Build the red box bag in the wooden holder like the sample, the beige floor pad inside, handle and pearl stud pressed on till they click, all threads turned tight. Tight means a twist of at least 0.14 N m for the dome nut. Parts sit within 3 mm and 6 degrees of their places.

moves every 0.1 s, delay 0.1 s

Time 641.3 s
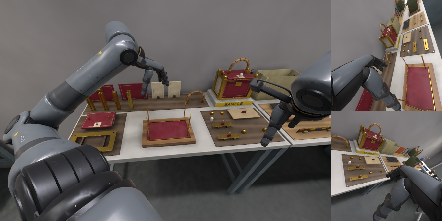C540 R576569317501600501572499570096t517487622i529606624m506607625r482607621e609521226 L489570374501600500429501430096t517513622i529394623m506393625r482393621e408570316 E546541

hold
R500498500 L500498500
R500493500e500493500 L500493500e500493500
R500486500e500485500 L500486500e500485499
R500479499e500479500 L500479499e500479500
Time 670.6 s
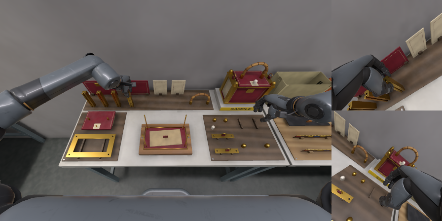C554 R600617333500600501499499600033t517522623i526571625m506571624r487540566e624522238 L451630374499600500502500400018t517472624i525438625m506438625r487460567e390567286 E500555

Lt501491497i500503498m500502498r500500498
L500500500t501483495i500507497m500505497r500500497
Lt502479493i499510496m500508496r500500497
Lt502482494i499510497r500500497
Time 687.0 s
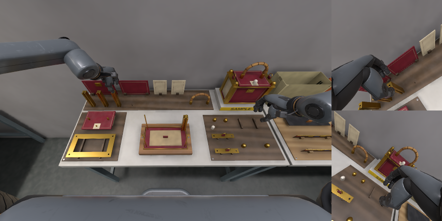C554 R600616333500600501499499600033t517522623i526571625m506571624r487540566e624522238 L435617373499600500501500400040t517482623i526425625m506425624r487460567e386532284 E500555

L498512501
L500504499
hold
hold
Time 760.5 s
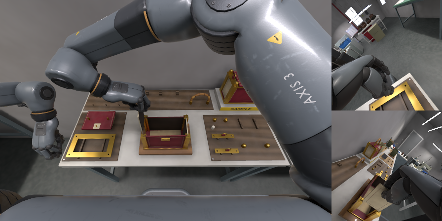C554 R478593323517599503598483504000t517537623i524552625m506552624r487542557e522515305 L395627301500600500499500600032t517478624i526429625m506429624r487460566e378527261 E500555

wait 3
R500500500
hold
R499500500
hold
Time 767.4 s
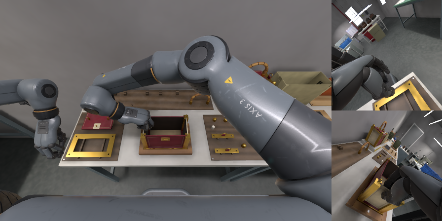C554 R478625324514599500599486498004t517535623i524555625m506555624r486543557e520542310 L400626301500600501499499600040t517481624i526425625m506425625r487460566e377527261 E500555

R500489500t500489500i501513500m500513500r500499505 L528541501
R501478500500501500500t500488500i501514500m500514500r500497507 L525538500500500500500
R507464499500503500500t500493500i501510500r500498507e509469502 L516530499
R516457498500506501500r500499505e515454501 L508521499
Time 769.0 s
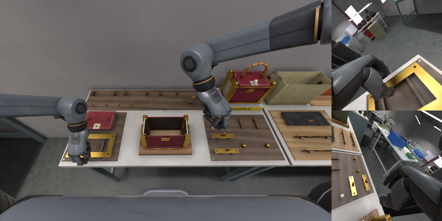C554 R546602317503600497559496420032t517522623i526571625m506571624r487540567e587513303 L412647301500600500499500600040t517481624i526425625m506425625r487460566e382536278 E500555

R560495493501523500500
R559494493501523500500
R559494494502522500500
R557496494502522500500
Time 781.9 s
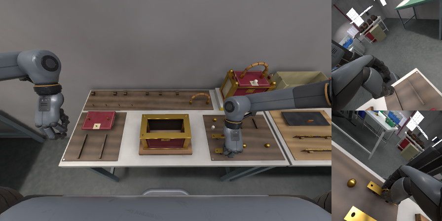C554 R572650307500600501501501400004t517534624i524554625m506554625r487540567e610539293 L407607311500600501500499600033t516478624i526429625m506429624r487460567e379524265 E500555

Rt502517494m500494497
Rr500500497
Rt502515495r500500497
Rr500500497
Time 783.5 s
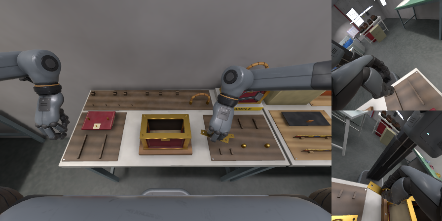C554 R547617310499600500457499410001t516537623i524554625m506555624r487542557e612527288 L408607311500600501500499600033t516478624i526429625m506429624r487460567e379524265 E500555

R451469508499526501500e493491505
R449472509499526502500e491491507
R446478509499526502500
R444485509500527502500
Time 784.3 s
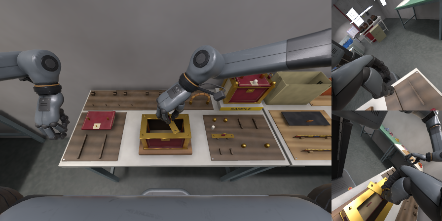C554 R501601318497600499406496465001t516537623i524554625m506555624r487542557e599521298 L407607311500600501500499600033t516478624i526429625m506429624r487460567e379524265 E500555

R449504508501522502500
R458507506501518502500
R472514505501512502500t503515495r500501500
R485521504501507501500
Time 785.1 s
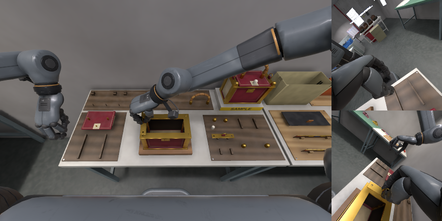C554 R478612321493600501400493499001t517537623i524554625m506555624r486543557e578519310 L407607311500600501500499600033t516478624i526429625m506429624r487460567e379524264 E500555

hold
hold
R499502499498502498500
R497504499497503497500
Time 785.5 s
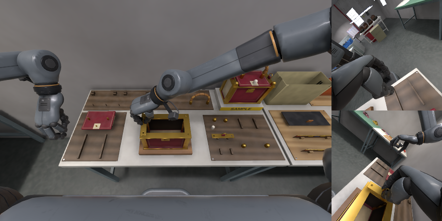C554 R478612321494600501400494499001t517537623i524554625m506555624r486543557e578520311 L407607311500600501500499600033t516478624i526429625m506429624r487460567e379524265 E500555

R497505499498502498500
R499506499
R500508500
R501508500
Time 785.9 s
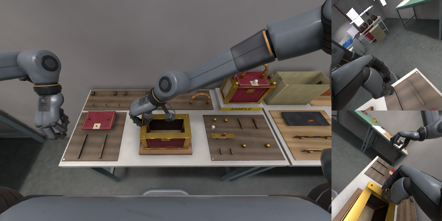C554 R477615321496600498400496502001t517537623i524554625m506555624r486543557e575520311 L408607311500600501500499600033t516478624i526429625m506429624r487460567e380524265 E500555

R501505499
hold
hold
Rt502508498i500495498m500497499
R500500500499499500500t500499500i500499500m500499500
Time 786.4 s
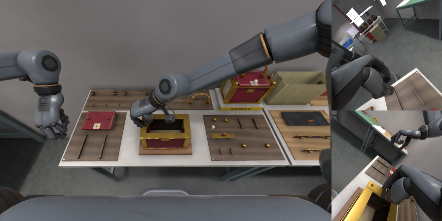C554 R477617321496600498400496502001t517537623i524554625m506555624r486543557e575521312 L407607311500600501500499600033t516478624i526429625m506429624r487460567e379524265 E500555

Ri500501500m500501500
R500501500500500500500t500499500i500502500m500502500
Rt500499500i500502500m500503500
R500498500t500498500i500503500m500503500
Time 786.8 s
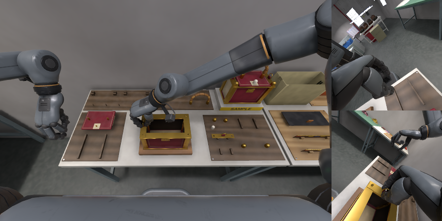C554 R477617321496600497400496502005t517534624i524555625m506556624r486543557e575522312 L407607311500600501500499600033t516478624i526429625m506429624r487460567e379524265 E500555

R500489500t500491499i501511499m500510500r500499504
R501478500t500489499i501513499m500512500r500499505
R508467500500497500500t500493500r500499505
R518464501500492500500r500499505
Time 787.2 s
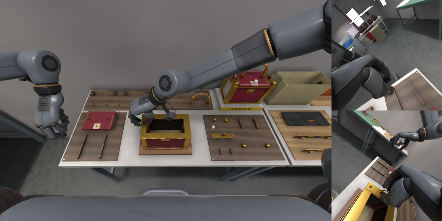C554 R477612321496600498400496502021t517527623i525564624m506565624r487542560e576518310 L407607311500600500500500600033t516478624i526429625m506429624r487460567e379524264 E500555

R535482502500483499500r500499504
R550505503501476499500r500499504
R557518504500473500500
R558520503500472500500
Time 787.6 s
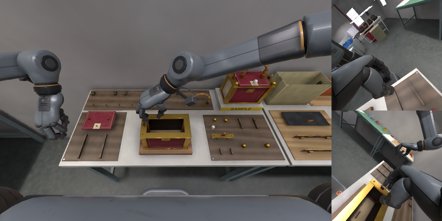C554 R491605322497600498402497479029t516524624i526569624m506569624r487541566e590520305 L408607311500600501500499600033t516478624i526429625m506429624r487460567e379524265 E500555

R556519502501473499500
R553516502501475499500
R545511501500478499500e510504493
R538508501500482499500
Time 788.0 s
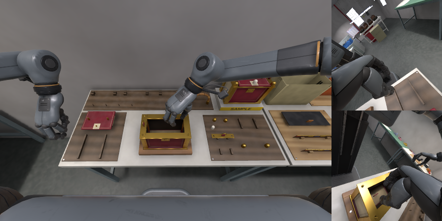C554 R515612323498600499417498444029t516524624i526569624m506569624r487540567e601528300 L407607311500600501500499600033t516478624i526429625m506429624r487460567e379524265 E500555

R532506502500485499500
R532507502500485499500
R538510501500481499500
R547515501501477499500
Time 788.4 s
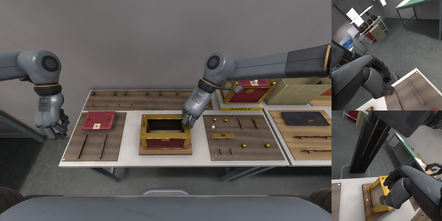C554 R530615324499600499434498425029t516524624i526569624m506569624r487540567e604529297 L407607311500600501500499600033t516478624i526429625m506429624r487460567e379524265 E500555

R552521501501475499500
R554525502500473499500
R554526502500472500500e501505500
R552527502501473500500
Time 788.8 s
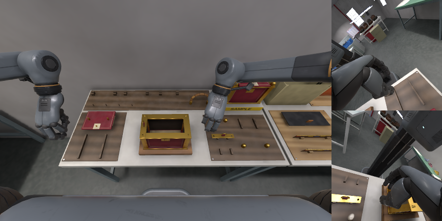C554 R551623324500600500465500406029t516524624i526569624m506569624r487540567e606532296 L407607311500600501500499600033t516478624i526429625m506429624r487460567e379524265 E500555

R544529501501478499500
R533531501501483499500
R519529500500490499500
R507524500500496499500
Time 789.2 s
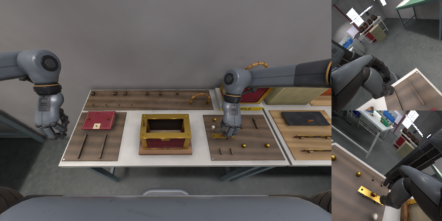C554 R570635325499600501497501400029t516524624i526569624m506569624r487540567e607535296 L407607311500600501500499600033t516478624i526429625m506429624r487460567e379524265 E500555

R501513501
R500504500
hold
hold
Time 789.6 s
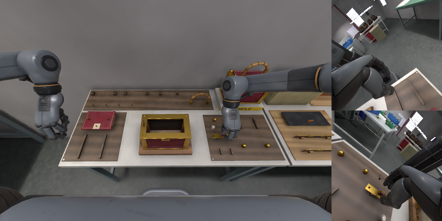C554 R572642325500600500501500400029t516524624i526569624m506569624r487540567e606539298 L408607311500600501500499600033t516478624i526429625m506429624r487460567e379524264 E500555

R499508500t500503500i500498500m500498500
R498516500t500505500i500496500m500496500
R499519499t500505500m500496500
R499517500t500504500i500496500m500496500
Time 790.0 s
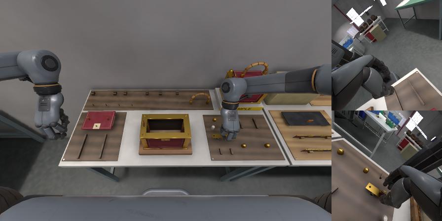C554 R572645325500600500501500400024t517527624i525567624m506567624r487540567e605541299 L407607311500600501500499600033t516478624i526429625m506429624r487460567e379524265 E500555

R500510499t500504500i500496500m500496500
Rt500504500i500496500m500496500
Rt500504500i500496500m500496500
R500500500t500504500i500496500m500496500
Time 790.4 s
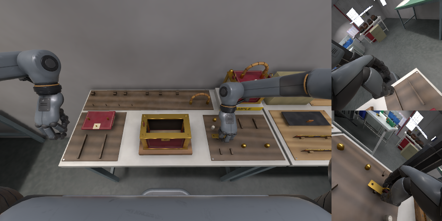C554 R571650325500600500501500400014t517532624i525562624m506562624r487540567e604544300 L407607311500600501500499600033t516478624i526429625m506429624r487460567e379524265 E500555

Rt500504500i500496500m500496500
Rt500504500i500496500m500496500
Rt500504500i500496500m500496500
Rt500500499i500499500m500496500
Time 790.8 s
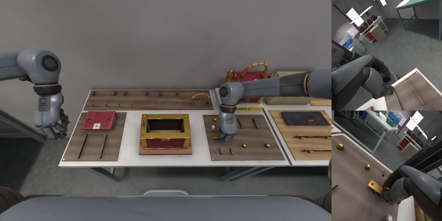C554 R571650325500600501501501400005t517536624i524558625m506557624r487540567e604544300 L407607311500600501500499600033t516478624i526429625m506429624r487460567e379524265 E500555

Rt500503499i500499500m500499500
Rt501510497i500496498m500497498r500500498
Rt502516495i499493497m500496497r500500497
R500500500t502516495i499492497m500494497
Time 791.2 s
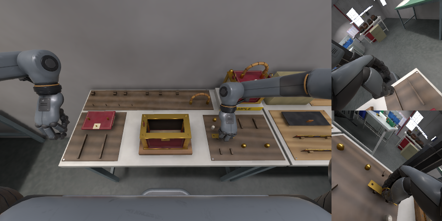C554 R571650325500600501501501400003t517538623i524557625m506556624r487540566e604544300 L407607311500600501500499600033t516478624i526429625m506429624r487460567e379524265 E500555

R500498500m500493497r500500497
R500495500r500500497
R500487500r500500497
R499479500500499501500r500500497
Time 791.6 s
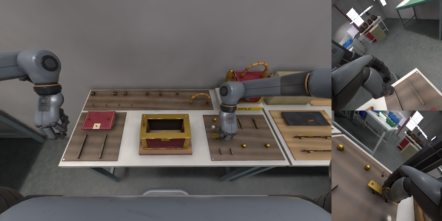C554 R571648325500600501501501400001t517539623i524557624m506556624r487540562e604543299 L407607311500600501500499600033t516478624i526429625m506429624r487460567e379524265 E500555

R494469500500495501500e502479496
R488463499500489500500r500501497
R478465499499480499500
R469471499498472499500
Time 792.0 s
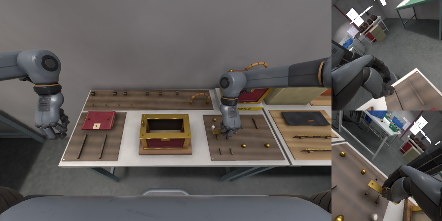C554 R568634325499600501512501401001t517539623i524557624m506556624r487541558e605535298 L407607311500600501500499600033t516478624i526429625m506429624r487460567e379524265 E500555

R465474499498468499500m500493496r500501499
R465475499498467499500
R465476498499468499500
R465476498499468499500e468483515
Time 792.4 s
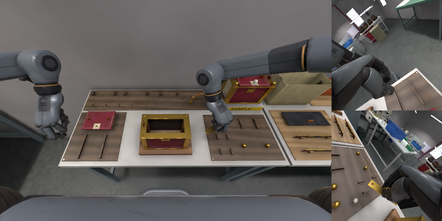C554 R553623324501600499557498418001t517539623i524557624m506556624r487542557e596529304 L408607311500600500500500600033t516478624i526429625m506429624r487460567e379524264 E500555

R465475498499468499500
R464475498499468499500
R464475498499468499500
R465476499499468499500
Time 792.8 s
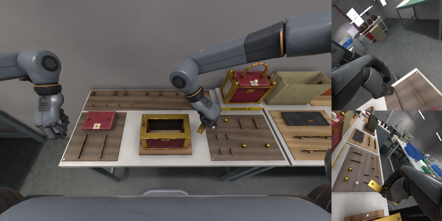C554 R538613323503600499588496453001t517539623i524557624m506556624r487542557e582522309 L408607311500600501500499600033t516478624i526429625m506429624r487460567e379524265 E500555

R468478498500471499500
R472484498500474499500
R479498499500481499500
R487513499500488500500
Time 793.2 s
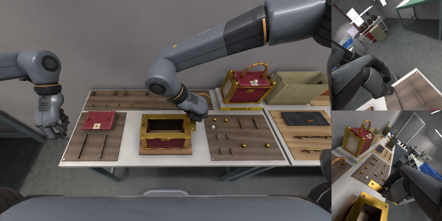C554 R525605323506600500600494493001t517539623i524557624m506556624r487542557e570516311 L408607311500600501500499600033t516478624i526429625m506429624r487460567e379524265 E500555

R494520500500494500500
R499519501
R501511500
hold
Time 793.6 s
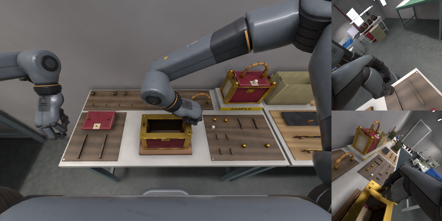C554 R522612323507600500600493501001t517539623i524557624m506556624r487542557e565519313 L407607311500600500500500600033t516478624i526429625m506429624r487460567e379524264 E500555

R500500499
hold
R500500500500500501500
R500502499502500503500
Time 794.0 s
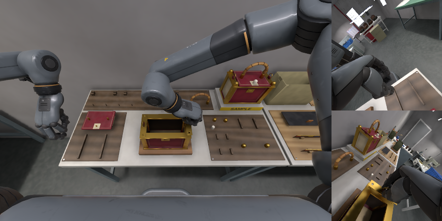C554 R522613323506600501600494501001t517539623i524557624m506556624r487542557e565520314 L407607311500600501500499600033t516478624i526429625m506429624r487460567e379524265 E500555

R499504498503499505500
R499506498
R500507499
R500508500
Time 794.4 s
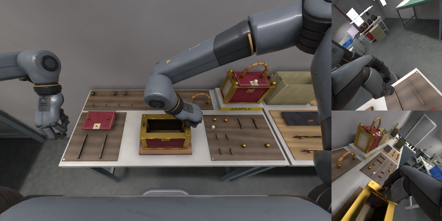C554 R522615322501600503600498502001t517539623i524557624m506556624r487542557e567520314 L407607311500600501500499600033t516478624i526429625m506429624r487460567e379524265 E500555

R500508500e496501501
hold
hold
hold
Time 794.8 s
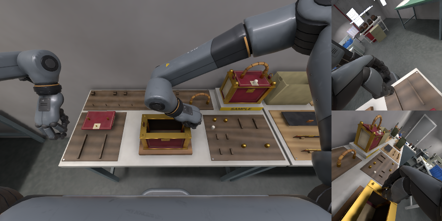C554 R522617322502600503600498502001t517539623i524557624m506556624r487542557e565521314 L408607311500600501500499600033t516478624i526429625m506429624r487460567e379524265 E500555

hold
R500501500500499500500t501510496i500494498m500495498
Rt500504499i500498499m500498499
Rt500499500i500501500m500501500
Rt500499500i500502500
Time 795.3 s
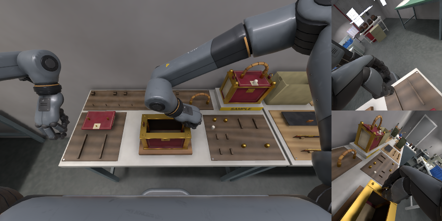C554 R522617322502600503600498503002t516538623i524557624m506556624r487542557e565521314 L407607311500600501500499600033t516478624i526429625m506429624r487460567e379524265 E500555

Rt500498500i500502500m500502500
R500499500t500498500i500503500m500503500
R500491500t500494500i501506500m500507500r500499501
R501480501t500489500i501512500m500512500r500499505
R505467503500499500500t500485500i501514501m500514501r500499505
